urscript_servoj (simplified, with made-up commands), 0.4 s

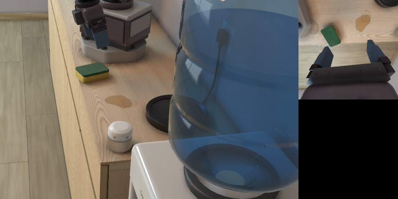R joints -17 20 -1 126 21 42 35, 279 122 177, -16 20 -97, 59 80 7, 94. Camera 1245 806 688, -76 -39 -52, -50 86 8
servoj([-0.2925, 0.3513, -0.0227, 2.1987, 0.3710, 0.7266, 0.6028])
rq_move(0)

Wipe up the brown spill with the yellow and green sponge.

servoj([-0.0861, 0.5629, 0.0037, 2.1343, 0.4626, 0.8986, 0.3219])
